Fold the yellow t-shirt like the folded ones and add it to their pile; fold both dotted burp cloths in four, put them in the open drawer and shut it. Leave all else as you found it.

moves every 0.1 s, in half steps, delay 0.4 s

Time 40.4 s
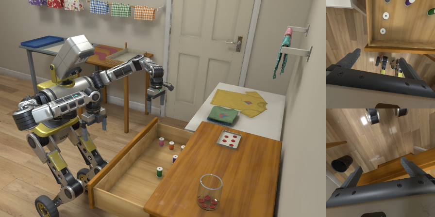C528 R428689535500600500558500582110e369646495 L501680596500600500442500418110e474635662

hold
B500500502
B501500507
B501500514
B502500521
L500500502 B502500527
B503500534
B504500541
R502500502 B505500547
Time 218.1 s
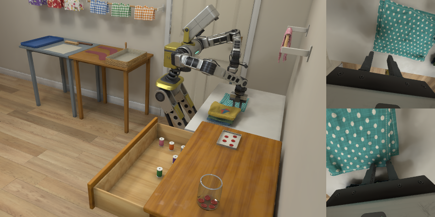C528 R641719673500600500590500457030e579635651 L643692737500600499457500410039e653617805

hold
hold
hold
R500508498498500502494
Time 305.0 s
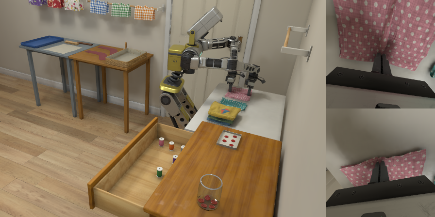C528 R683719743497600501462500407002e626646703 L649719756504600498461500408002e654635823

R500488500500502500500 L500486502
R500480500 L500480502
R500478500 L500476502
R500478500 L500478502
R500480500 L498480500500498502500
R500484500 L500484500
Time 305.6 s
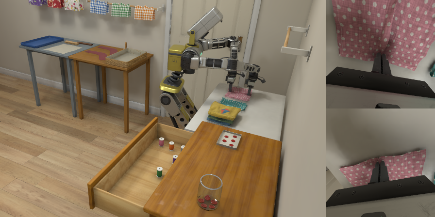C528 R683717743497600501461500408002e626644703 L649717757504600498461500408002e654633824

R500488500 L502488500
R500492500 L500492500
R500496500 L500494500
hold
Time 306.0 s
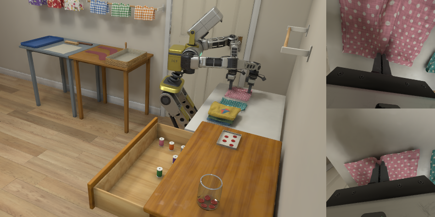C528 R683713743497600501461500408002e626642702 L649713757503600499462500408002e654631825

hold
hold
R500496500 L500498500
R500490502 L500494502
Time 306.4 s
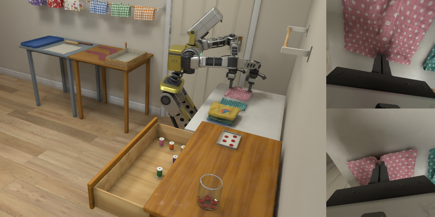C528 R683711743497600501461500408002e626641702 L649711757503600499462500408002e653631825

R500484502 L500486502
R502484502 L500484502
R502482502 L500482500
R500482502 L500482500
R500486502 L500486500
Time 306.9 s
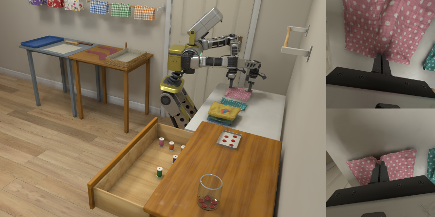C528 R683710743497600501461500408002e626640702 L649710757503600499462500408002e653630825

R500492500 L500492500
hold
R500498500
hold
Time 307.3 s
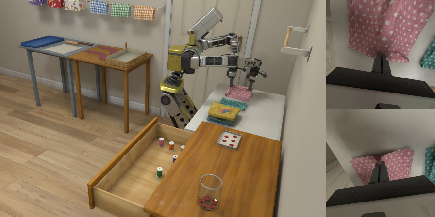C528 R683706743497600501461500408002e626638702 L649706757503600499462500408002e653628826

hold
hold
R500508500 L500506500
R500514500 L500512500500502498500
R500520500 L500520498
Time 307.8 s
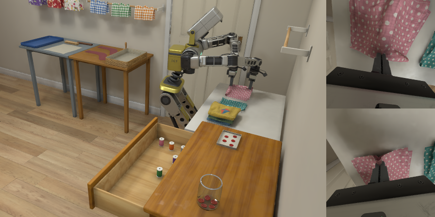C528 R683705743497600501461500408002e626638702 L649706757503600499462500408002e653628826

R500524498 L498524498
R500526498 L500526498
R500526498 L500526500
R498526500 L500526498
R500526500 L500524498
